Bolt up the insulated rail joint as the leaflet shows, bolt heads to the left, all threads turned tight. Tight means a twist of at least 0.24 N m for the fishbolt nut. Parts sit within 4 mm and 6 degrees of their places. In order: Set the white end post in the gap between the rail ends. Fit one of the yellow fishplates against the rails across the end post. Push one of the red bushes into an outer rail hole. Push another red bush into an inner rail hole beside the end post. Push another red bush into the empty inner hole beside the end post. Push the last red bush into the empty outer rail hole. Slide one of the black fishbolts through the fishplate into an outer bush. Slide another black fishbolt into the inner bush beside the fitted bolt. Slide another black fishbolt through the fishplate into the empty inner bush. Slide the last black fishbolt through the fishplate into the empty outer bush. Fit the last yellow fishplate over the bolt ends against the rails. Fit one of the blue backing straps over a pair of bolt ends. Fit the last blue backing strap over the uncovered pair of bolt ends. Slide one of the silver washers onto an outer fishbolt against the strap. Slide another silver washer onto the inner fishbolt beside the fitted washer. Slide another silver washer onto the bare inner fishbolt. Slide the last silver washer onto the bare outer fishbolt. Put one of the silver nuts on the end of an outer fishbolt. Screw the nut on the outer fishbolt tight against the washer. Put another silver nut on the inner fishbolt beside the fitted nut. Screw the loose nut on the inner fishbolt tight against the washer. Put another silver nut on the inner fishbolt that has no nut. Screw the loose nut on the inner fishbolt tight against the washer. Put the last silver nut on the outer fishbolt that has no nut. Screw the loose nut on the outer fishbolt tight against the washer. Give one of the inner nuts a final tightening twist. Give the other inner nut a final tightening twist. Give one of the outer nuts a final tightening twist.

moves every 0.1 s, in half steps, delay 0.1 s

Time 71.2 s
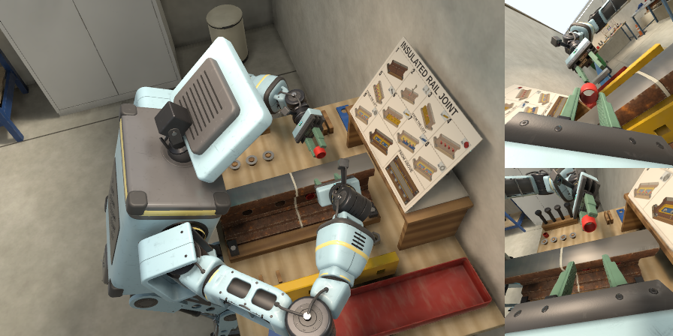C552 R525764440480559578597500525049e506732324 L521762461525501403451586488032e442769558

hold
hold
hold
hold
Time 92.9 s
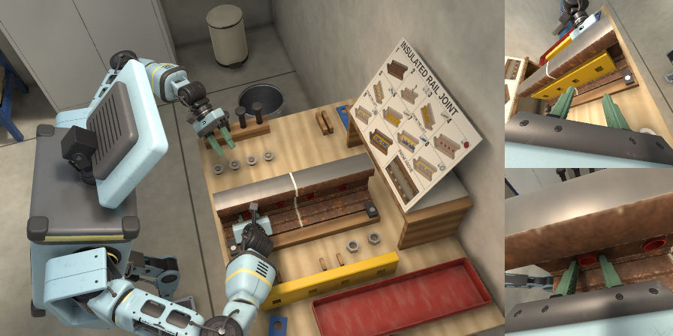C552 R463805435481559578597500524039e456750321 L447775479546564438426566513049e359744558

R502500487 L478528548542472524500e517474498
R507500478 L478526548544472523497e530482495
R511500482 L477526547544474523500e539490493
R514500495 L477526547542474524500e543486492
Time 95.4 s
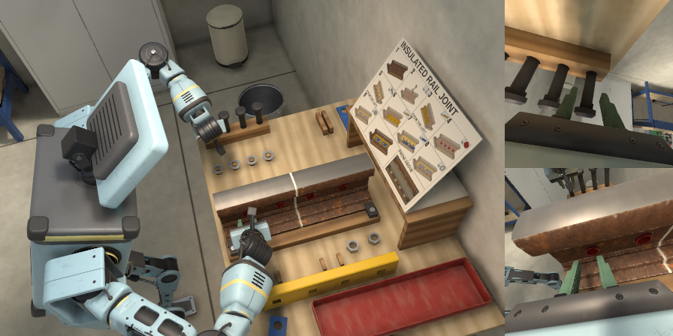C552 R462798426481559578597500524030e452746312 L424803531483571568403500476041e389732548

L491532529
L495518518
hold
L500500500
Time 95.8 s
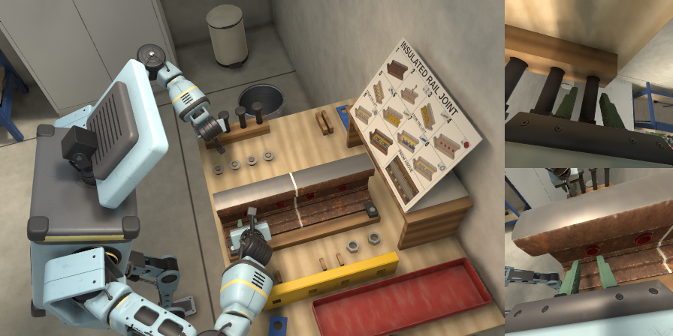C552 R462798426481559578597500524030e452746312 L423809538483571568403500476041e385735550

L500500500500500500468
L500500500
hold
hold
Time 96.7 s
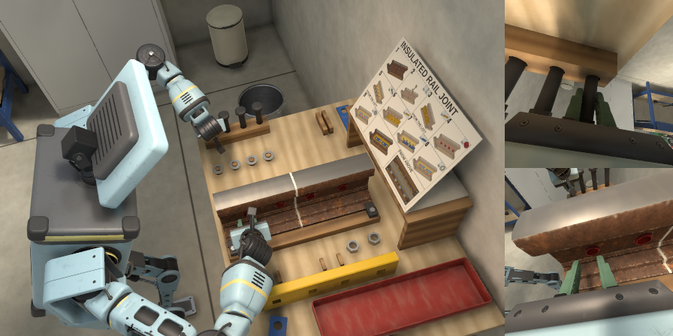C552 R462798426480559578597500524030e452746312 L423808538483571568403499476023e384734550

L503424495499500498500
L511432479482500495500
L518450463465500491500
L522470452454500487500
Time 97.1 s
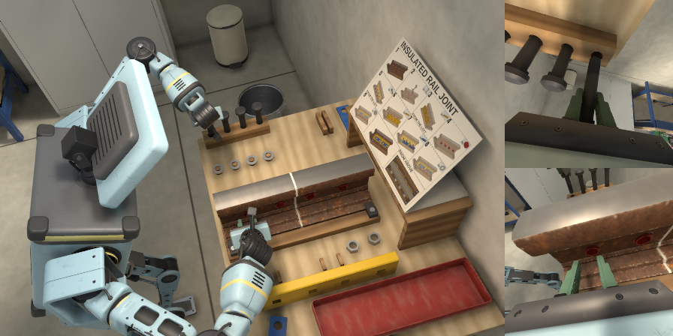C552 R463798426480559578597500524030e452746312 L424793536484575564403500476023e379727552

L523486448450500485500
L524492445448500487500
L525492444448500487500
L525490444447500485500e473510508
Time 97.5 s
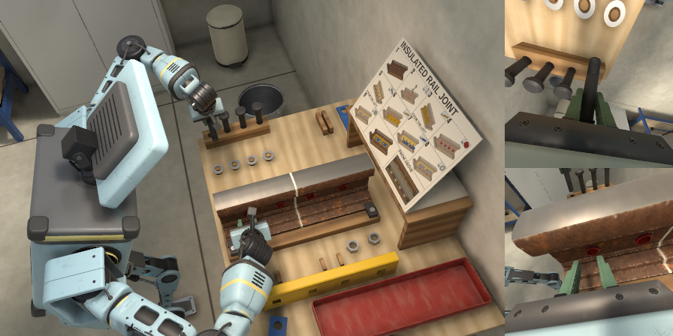C552 R462798426480559578597500524030e452746312 L428789525492594532403500476023e372728554

L525490444446500486500e473508508
L527490439446500486500
L528492435447500485500
L533500429447500485500
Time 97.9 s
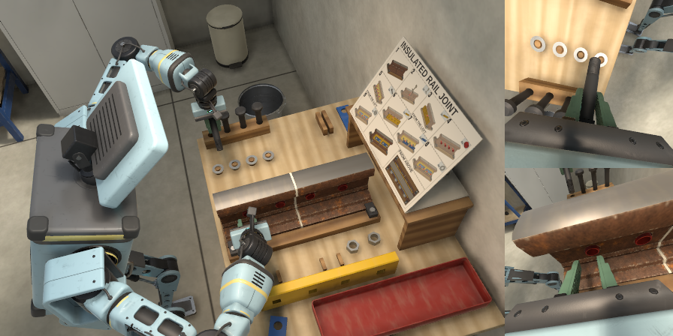C552 R462798426481559578597500524030e452745312 L434787512501600493403500476023e366730556

L537506420447498485500
L543520407448498487500
L550530396450500485500e539526493
L550540393454500487500e550530488
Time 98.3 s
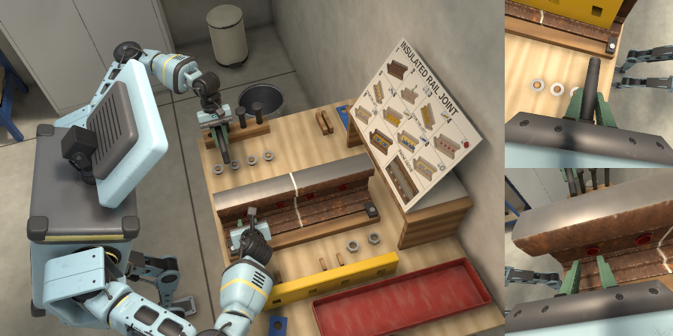C552 R462798426481559578597500524030e452745312 L441790495511589455403500476023e368736556

L546546398460498490500e555538484
L535550419473498494500e555534481
L521550442489500496500e544528483
L508532469
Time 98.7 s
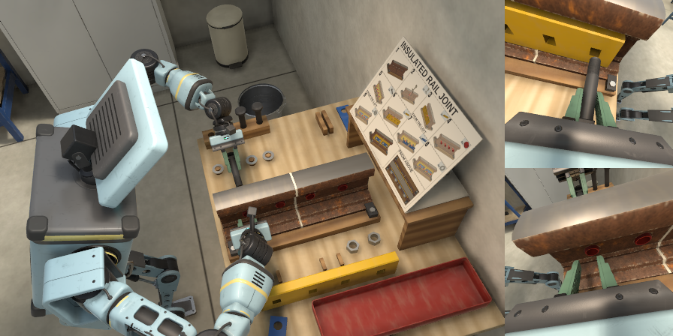C552 R463798426481559578597500524030e452745312 L451800473516572432403500476023e379743553

R500496500502500499500
L499500498
hold
hold
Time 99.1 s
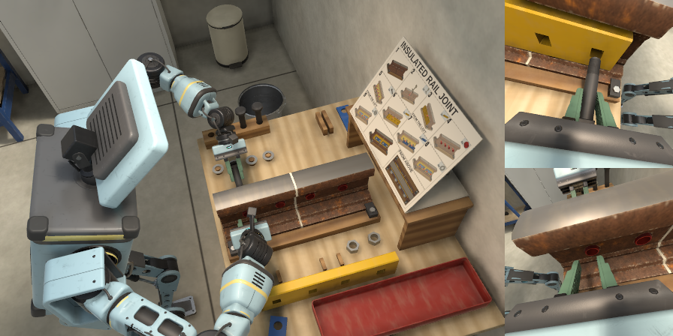C552 R462798426481559579597500524030e452746312 L452804470517571432403500476023e382745552

hold
R502516509 L502498490
R503530519 L506498479
R503534521 L506498476
R503530521 L504496478
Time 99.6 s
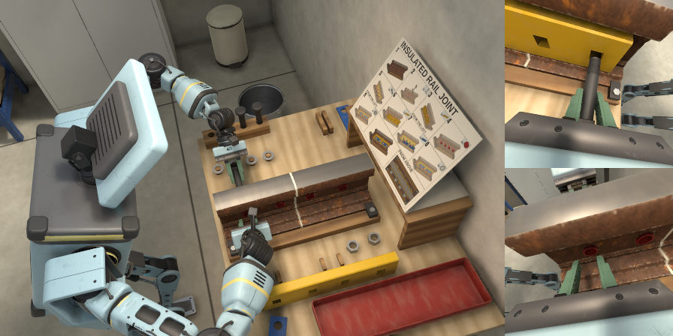C552 R463801428481559579597500524030e453748314 L452804467517571432403500476023e384745551

R500518521 L505496472
R496508520 L508496464
R496502511 L510496457
L511498455e535492480
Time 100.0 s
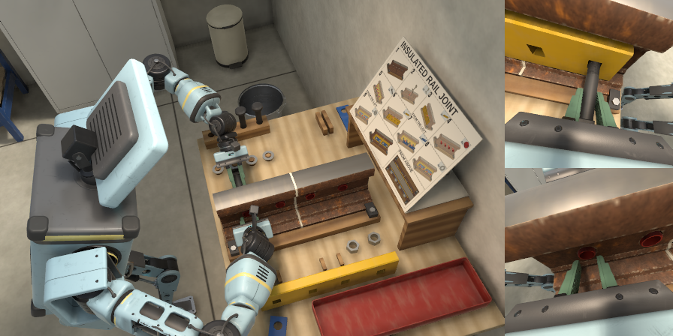C552 R463805433481559578597500524030e455750319 L454804461517571432403500476023e389745548

L510498454e535488480
L510496457
L505496475
L501496492497500500500
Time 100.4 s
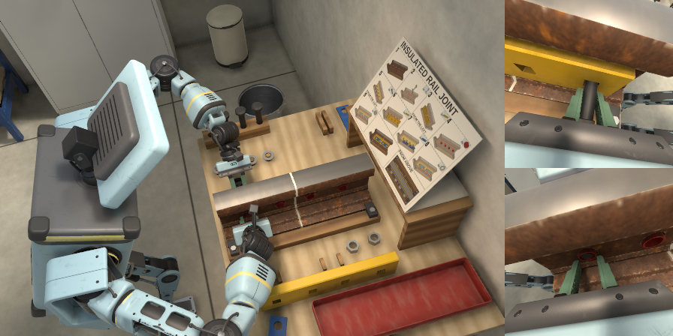C552 R463806433481559578597500524030e455750319 L456804451517571432403500476023e397743544

hold
L498496501
L500498500500500500529
R500500500
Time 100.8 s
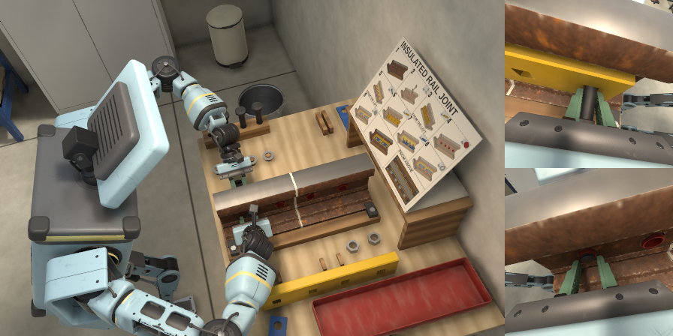C552 R463805433481559578597500524030e455750319 L457804450517570431403500476023e397743543

hold
L497502500
hold
hold
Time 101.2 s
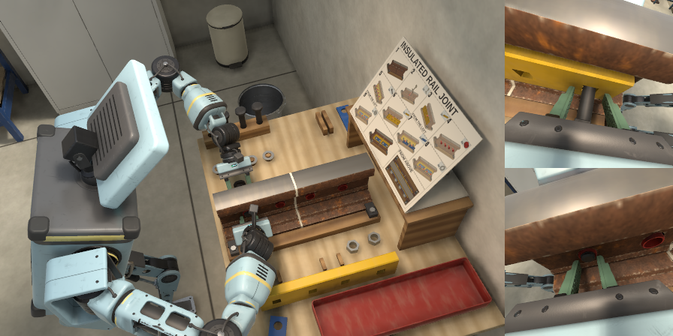C552 R463805433481559579597500524030e455750319 L457804450517570431403500476052e397743543

L498502504
L492504531497500500500
L486506557493500498500
L484508570490500498500
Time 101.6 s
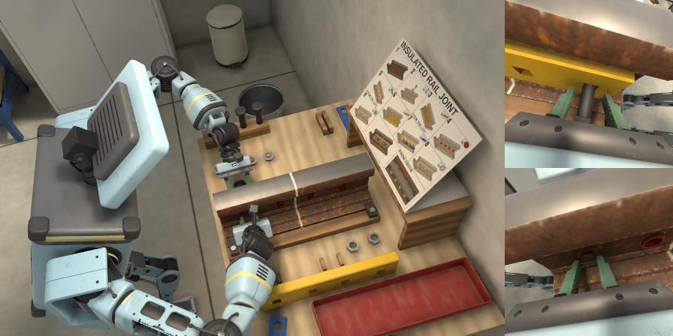C552 R463806433481559579597500524030e455750319 L456804452517570431403500476052e395744545

L484506564490500498500
L492504539
L498502513499500498500
hold
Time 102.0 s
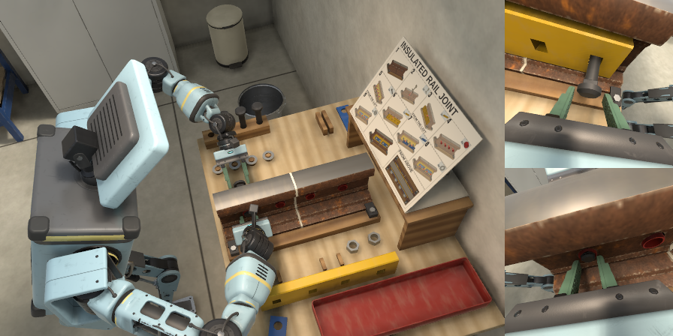C552 R463805434481559578597500524030e455750319 L453806465518565426403500476052e384749551

L500500500500500500475
hold
hold
hold
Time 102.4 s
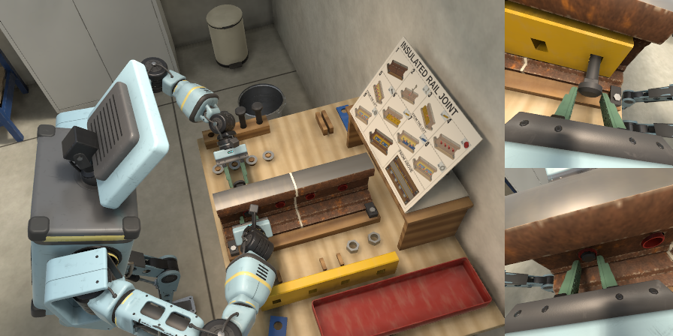C552 R463805433481559579597500524030e455750319 L453806465518565426403500476041e383750551

L500498497
L504494486507500502500
L507490475511500504500e534470484
L509490465509500508500
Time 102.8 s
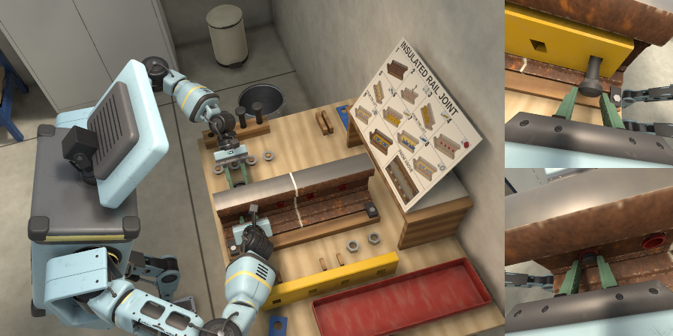C552 R463805434481559578597500524030e455750319 L453805464518568429403500476041e385748551

L508492461504500510500
L508498461498500513500
L508498461495502512500
L506498468
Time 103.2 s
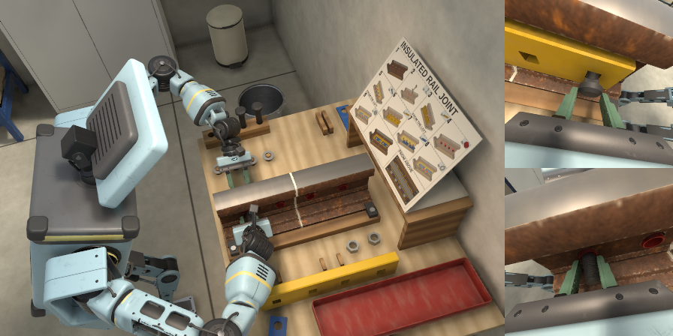C552 R463806433481559578597500524030e455750319 L455804456512571431403492476041e393745546

L506498476499500498500
L504498483499500490500
L505498482502500485500
L505498482503500482500
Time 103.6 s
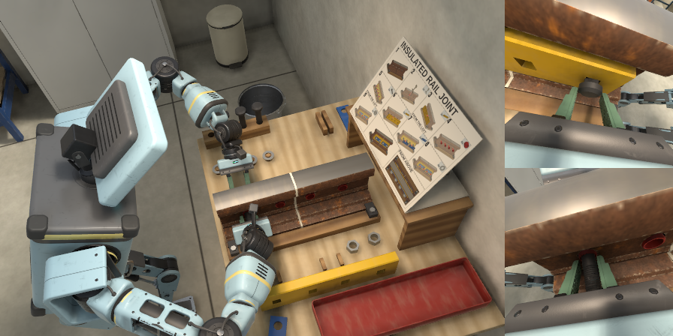C552 R463805434481559578597500524030e455750319 L456804454513571431403495476041e396745544

L505498482501500480500
L504498480500500484500
L503498479
L505498475495500504500
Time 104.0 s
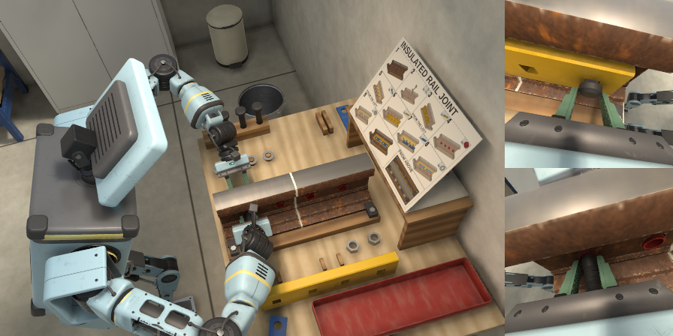C552 R463805434481559578597500524030e455750319 L456804453522571433403507476041e395743545

L505498472494502511500
L503498473494502511500
L503498476
hold
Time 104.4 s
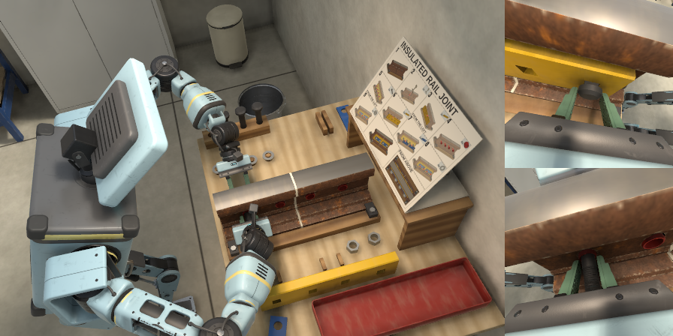C552 R463805434481559578597500524030e455750319 L456804452518571432403501476042e396743544

hold
L501498483494500511500e513502491
L500498484492500521500
L498498489491500526500
